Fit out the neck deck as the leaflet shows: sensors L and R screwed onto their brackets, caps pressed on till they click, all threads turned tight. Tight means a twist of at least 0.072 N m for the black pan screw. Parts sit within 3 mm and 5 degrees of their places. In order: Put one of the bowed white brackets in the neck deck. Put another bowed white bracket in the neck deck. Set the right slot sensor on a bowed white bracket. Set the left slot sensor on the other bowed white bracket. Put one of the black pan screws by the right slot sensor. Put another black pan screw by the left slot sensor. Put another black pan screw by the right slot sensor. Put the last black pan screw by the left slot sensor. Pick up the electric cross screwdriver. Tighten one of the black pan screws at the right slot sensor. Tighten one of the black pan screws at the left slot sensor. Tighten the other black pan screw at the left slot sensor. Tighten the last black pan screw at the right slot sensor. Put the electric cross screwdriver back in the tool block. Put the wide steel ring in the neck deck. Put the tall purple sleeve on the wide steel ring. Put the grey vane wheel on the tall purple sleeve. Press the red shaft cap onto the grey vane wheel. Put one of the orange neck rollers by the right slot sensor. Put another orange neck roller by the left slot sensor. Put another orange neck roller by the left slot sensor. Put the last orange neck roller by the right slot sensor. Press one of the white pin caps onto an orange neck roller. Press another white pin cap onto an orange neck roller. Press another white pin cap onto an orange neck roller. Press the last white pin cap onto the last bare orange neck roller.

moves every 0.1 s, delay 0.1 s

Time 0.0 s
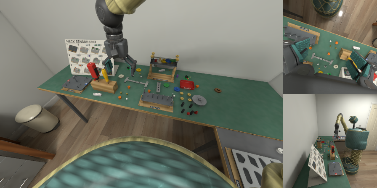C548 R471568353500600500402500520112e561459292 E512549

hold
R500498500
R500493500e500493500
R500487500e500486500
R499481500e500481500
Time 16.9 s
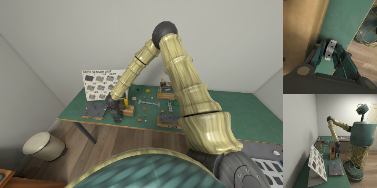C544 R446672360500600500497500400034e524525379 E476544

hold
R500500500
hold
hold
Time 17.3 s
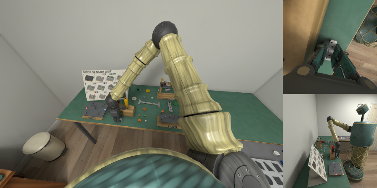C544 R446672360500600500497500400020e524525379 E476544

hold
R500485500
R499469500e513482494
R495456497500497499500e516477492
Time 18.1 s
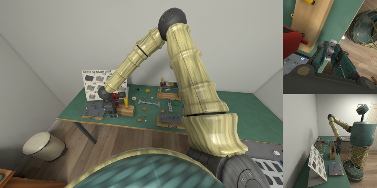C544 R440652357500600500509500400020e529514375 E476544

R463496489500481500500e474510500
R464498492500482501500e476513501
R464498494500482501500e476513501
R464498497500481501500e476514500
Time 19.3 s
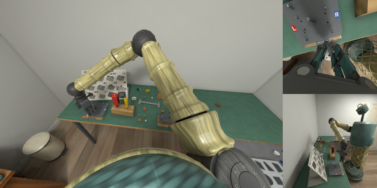C544 R395648361501600500580499440020e500532374 E476544

R477498527500482500500e490519502
R479498530500481500500e490517501
R480498531501482501500e491517501
R483501529501483501500e491518501
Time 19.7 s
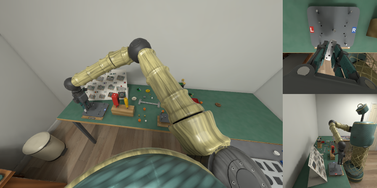C544 R385647373501600500593499465020e495540375 E476544

R487504526500485501500e492517501
R491511522500488500500e493518501
R493518517501490500500e493520501
R495522510501494500500
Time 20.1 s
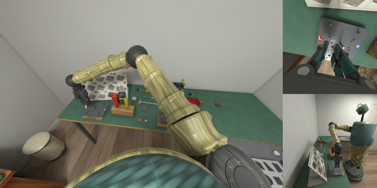C544 R379650384500600499599499484020e492548376 E476544

R498522505501497501500
R500516501
R500509500500500500500
R500504500
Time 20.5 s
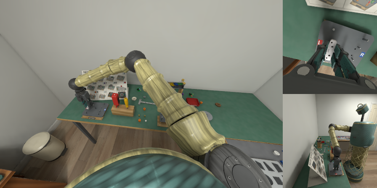C544 R379658386500600500599500489020e490555376 E476544

hold
R500501499
hold
hold
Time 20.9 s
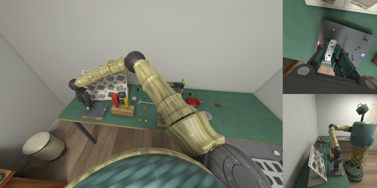C544 R379659386500600500599500489020e489555376 E476544

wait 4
R500501500
R499503501
R499504501
R500504500
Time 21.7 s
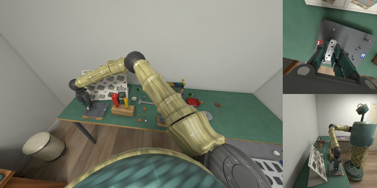C544 R378660386500600500599500489020e489556376 E476544

R500504499
R500504499
R500504500
R500504500
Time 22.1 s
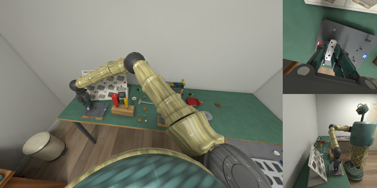C544 R378661386500600500599500489020e488557375 E476544

R500504500
R500506499
R500506499
R500505500
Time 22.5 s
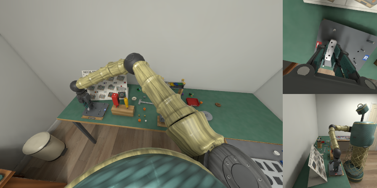C544 R378663386500600500599500489020e488558375 E476544

R500505500
R500505500
R500504500e501505501
hold
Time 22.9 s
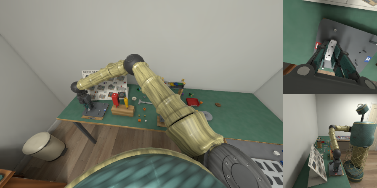C544 R378666386500600500599500488020e487559375 E476544

hold
hold
R500501500500500500527
hold
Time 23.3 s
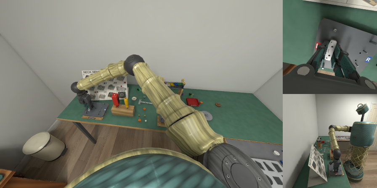C544 R378666386500600500599500488020e488560376 E476544

hold
hold
hold
hold
R500496500
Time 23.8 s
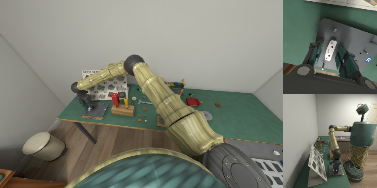C544 R378666386500600500599500488047e488560376 E476544

R500488500
R500474500
R500460499e507478500
R504452501500501500500e513473501
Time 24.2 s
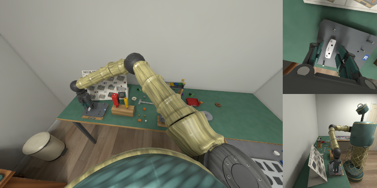C544 R378661386500600500599500489048e489556375 E476544

R512450505500502500500e519471503
R525458510500505500500e529471506
R540474514499508500500e539477510
R549486518499510500500e545481511
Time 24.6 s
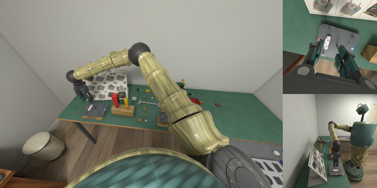C544 R384641388500600501599500485047e497544377 E476544

R553491520499511499500e548484510
R553492519500511499500e548488509
R553492518500511499500e549490508
R553493518499511499500
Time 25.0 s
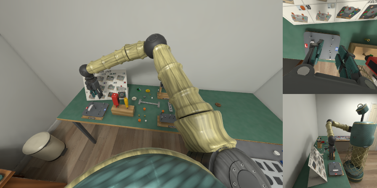C544 R405636396500600501595501470047e517536381 E476544

R553493520499511500500
R553493519500510500500e548491501
R553492519500510499500e548493500
R552493518500511499500e546494498
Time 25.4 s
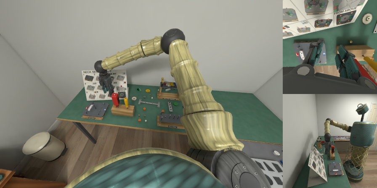C544 R428633404499600500589501455047e539532383 E476544

R551492519500511499500e545493496
R552493519500511499500e545496495
R552492519500511500500e545495493
R553493519499510500500e544497492
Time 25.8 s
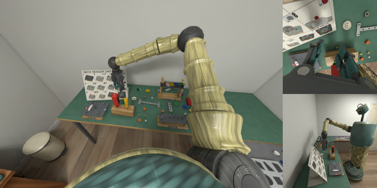C544 R450630413500600501581501441047e559529382 E476544

R553492518499510499500e543499491
R552492518500511499500e542500490
R552492519500511499500e540501489
R552492519500510499500e539502488
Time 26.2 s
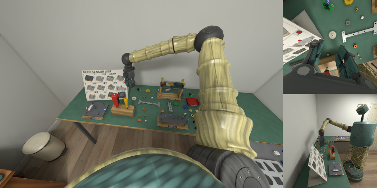C544 R473627421500600500571500429047e578529378 E476544

R552493518500510499500e538502487
R551492518500511499500e536502486
R552492518500511499500e536504485
R552492519500511500500e534505485
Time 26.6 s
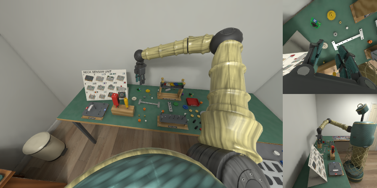C544 R496623429500600500559500419047e595530372 E476544

R552492519500511500500e532505485
R552493518500510499500e530506485
R552493518500510499500e528506485
R552494519500511499500e526508486
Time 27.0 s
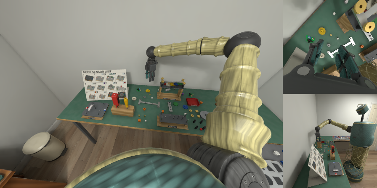C544 R518620438499600500545500411047e610532365 E476544

R551494518501511499500e524509487
R552496518501511499500e523509487
R552498518500510499500e520509488
R551501518500510499500e517509490
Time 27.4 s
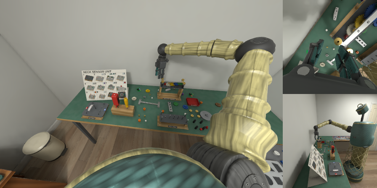C544 R541618446500600500530500405047e621536359 E476544

R548505518500510499500e515510491
R543508516500509499500
R537513513500508499500
R528518509501506499500
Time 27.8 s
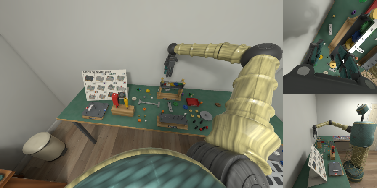C544 R562620454500600499516500401047e627541356 E476544

R519524506501504500500
R511524504
R505520502500501499500
R501512500
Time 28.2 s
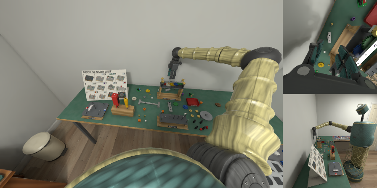C544 R571630457500600500509500400047e629544355 E476544

R499505499
hold
R499499499
hold
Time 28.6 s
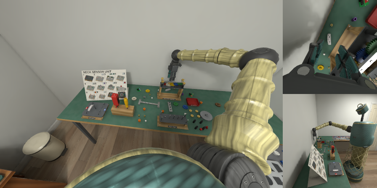C544 R572633457500600500509500400047e628545356 E476544

hold
R499511500e500508502
R498524501e498510504
R498534501
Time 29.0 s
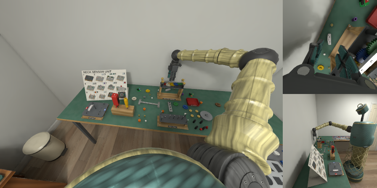C544 R572635458500600500509500400047e628546357 E476544

R498537502
R499539500
R500538499
R500534499e496512505
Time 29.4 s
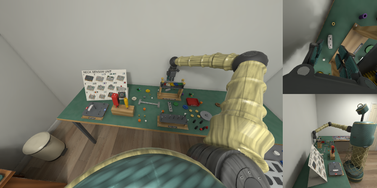C544 R571651458501600499509499400047e625550360 E476544

R500528499e497511504
R500519499e498508503
R499510500
R499505499
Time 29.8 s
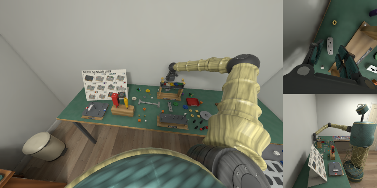C544 R571663458500600499509499400048e623554363 E476544

hold
hold
R499499500
hold
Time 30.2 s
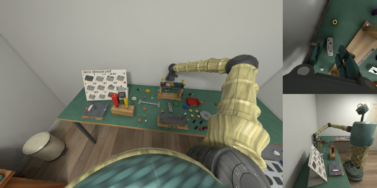C544 R571665458500600500509500400048e623555363 E476544

hold
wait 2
R500498499
hold
hold
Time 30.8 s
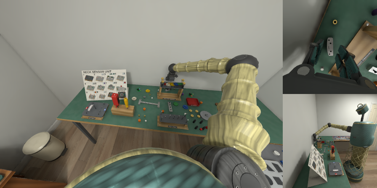C544 R571665458500600500509500400048e623555363 E476544

R499499499
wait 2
R500508499
R500516499
R499517499
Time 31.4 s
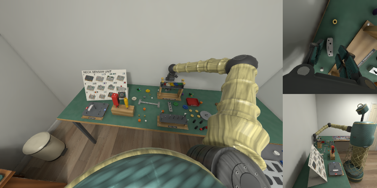C544 R571667458500600500509500400047e622555363 E476544

R499513499
R500506499
hold
hold
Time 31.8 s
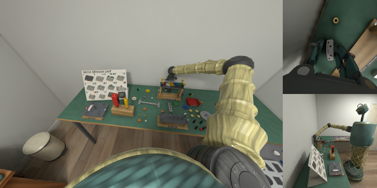C544 R571672458500600500509500400048e621557365 E476544

hold
R499500499501500500460
R499499499501500500460
R500499500500500500460
R500499500500500500473
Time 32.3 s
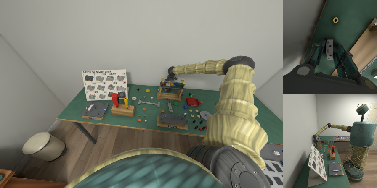C544 R571672458500600500509500400027e621557364 E476544

hold
hold
R499485500
R499471500e508493493
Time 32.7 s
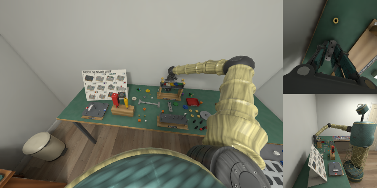C544 R571672458500600500509500400020e621557364 E476544

R499461499
R499458499
R498456500
R498457500499500500500e507490492
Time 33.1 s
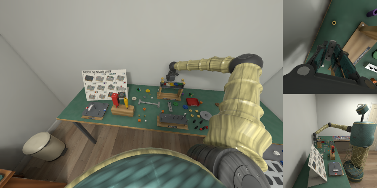C544 R571657458500600501509501400020e625552361 E476544

R499457500
R499457499499501500500
R492458497500503500500
R483459493500505500500
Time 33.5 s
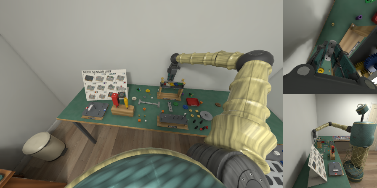C544 R571639458500600500508500400020e628547357 E476544

R473459489500507500500
R465461485500509500500e496486499
R459469482499511499500
R455479480499513500500
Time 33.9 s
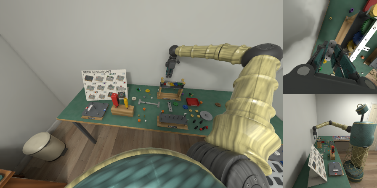C544 R560622453499600501498501400020e626540355 E476544

R451489480500514500500
R450498478500515500500e484490509
R451503478500515500500
R452507479500515501500
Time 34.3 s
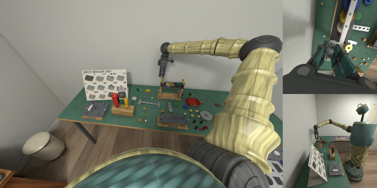C544 R541616445501600501478501403020e621533358 E476544

R450508478500515501500
R449508477500515500500e474490513
R450509477500515500500e472492514
R451511478500515501500e469491514
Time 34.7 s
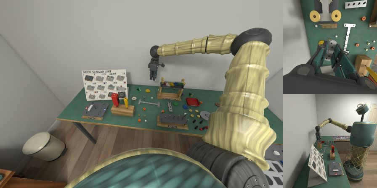C544 R520620435501600501456501410020e610528363 E476544

R451511479499515501500e467490513
R451511478500515501500e465491513
R450510478500515500500e463491513
R450510478500514500500e461492513
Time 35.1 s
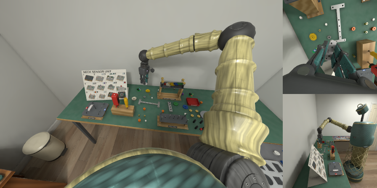C544 R499624426500600500437500422020e596523369 E476544

R451511479500514500500e459492512
R451511479500515501500e458492510
R451511478500515501500e456493509
R451511478500515500500e455495508
